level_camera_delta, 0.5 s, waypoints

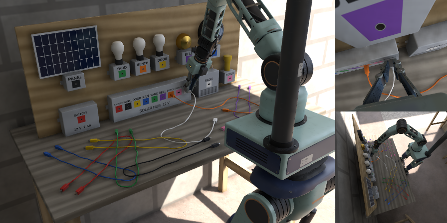R 85 603 1540, -26 88 39, 84 1 55, 15. Base. Camera 684, -1 43 90, 100 3 0

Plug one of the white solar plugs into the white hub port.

R500500499502500501520 B501500500
